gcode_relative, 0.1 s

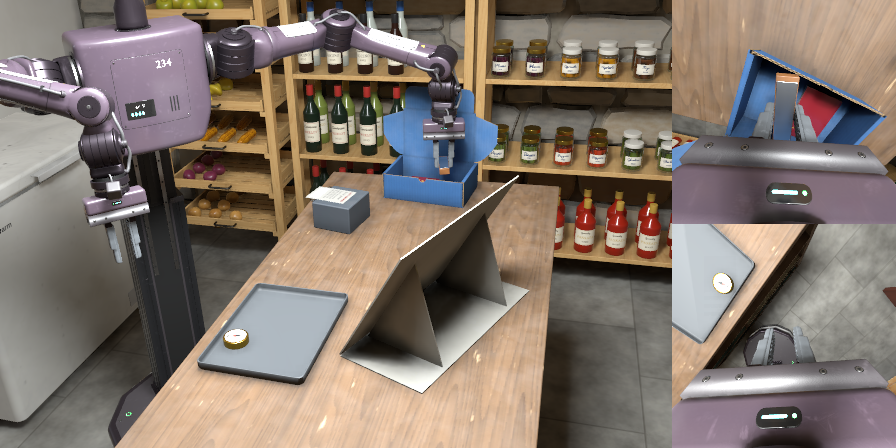R 459 -177 1054, 17 0 -98, -2 -100 0, 25. L 234 738 948, 2 0 -100, -56 -83 -1, 26. Base. Camera 1725 -379 1694, -80 41 -45, 48 87 -6

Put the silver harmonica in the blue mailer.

T2 G91 G1 X-2.8 Y4.5 Z-24.7 A-0.1 B0.4 C-0.1 S18.6
